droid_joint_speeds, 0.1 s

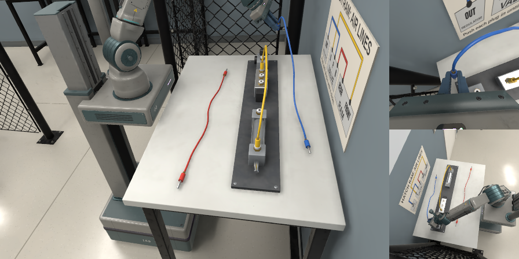R joints -50 31 -17 98 -40 20 93, 617 334 1055, 66 6 -75, -23 -93 -28, 13. Torso joints 548. Base. Camera 586 -910 1542, -23 73 -64, 97 21 -11

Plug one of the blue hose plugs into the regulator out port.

[-0.66, 0.02, -0.62, 0.46, -0.68, -0.17, 0.33, 1.00, 0.000, 0.000, 0.000, 0.00]
